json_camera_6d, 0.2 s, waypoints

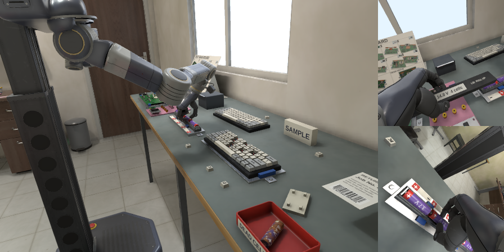R -5 -27 1067, 11 80 59, -92 30 -24, 6, tips 17 31 107, 18 60 108, 7 45 62, -10 43 56, -22 42 51. L -153 -210 1310, 36 93 -3, -91 34 -24, 26, tips 16 -26 125, 24 -66 125, 6 -67 125, -10 -43 56, -22 -42 51. Base. Camera 363, -8 -94 -34
{"right": {"position": [-0.005, -0.027, 1.067], "rotation": [0.369, 0.516, -0.773, -0.923, 0.301, -0.240], "gripper": 0.006, "thumb": [0.017, 0.031, 0.107], "index": [0.018, 0.060, 0.108], "middle": [0.007, 0.045, 0.062], "ring": [-0.010, 0.043, 0.056], "little": [-0.022, 0.042, 0.051]}, "left": {"position": [-0.153, -0.210, 1.310], "rotation": [0.217, -0.117, -0.969, -0.907, 0.343, -0.245], "gripper": 0.026, "thumb": [0.016, -0.026, 0.125], "index": [0.024, -0.066, 0.125], "middle": [0.006, -0.067, 0.125], "ring": [-0.010, -0.043, 0.056], "little": [-0.022, -0.042, 0.051]}, "base": [0.000, 0.000, 0.000]}

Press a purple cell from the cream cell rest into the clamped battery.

{"right": {"position": [-0.003, -0.033, 1.065], "rotation": [0.369, 0.517, -0.772, -0.923, 0.302, -0.239], "gripper": 0.010, "thumb": [0.017, 0.028, 0.107], "index": [0.018, 0.063, 0.108], "middle": [0.007, 0.044, 0.063], "ring": [-0.010, 0.043, 0.056], "little": [-0.022, 0.042, 0.051]}, "left": {"position": [-0.153, -0.210, 1.309], "rotation": [0.225, -0.115, -0.968, -0.906, 0.340, -0.251], "gripper": 0.011, "thumb": [0.018, -0.044, 0.120], "index": [0.023, -0.058, 0.123], "middle": [0.006, -0.059, 0.122], "ring": [-0.010, -0.043, 0.056], "little": [-0.022, -0.042, 0.051]}, "base": [-0.001, 0.000, 0.000]}
